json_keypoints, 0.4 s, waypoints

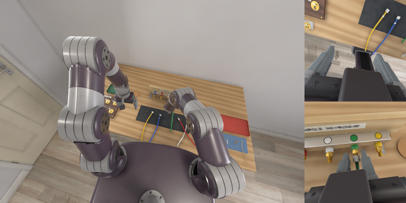R 590 -87 84, 70 -21 -68, -11 -98 19, 28. L 379 221 281, 0 0 -100, 0 -100 0, 94. Camera 12 12 942, 54 8 -84, 15 -99 0
{"right": {"points": [505.6, -61.6, 166.0, 592.3, -63.7, 79.7, 586.8, -110.4, 88.7]}, "left": {"points": [379.1, 220.8, 401.2, 378.8, 163.6, 281.3, 378.9, 277.6, 281.1]}}

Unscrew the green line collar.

{"right": {"points": [502.1, -105.2, 163.8, 592.9, -69.2, 90.1, 587.7, -114.9, 77.0]}, "left": {"points": [378.9, 220.7, 401.3, 378.7, 163.7, 281.3, 378.9, 277.7, 281.3]}}
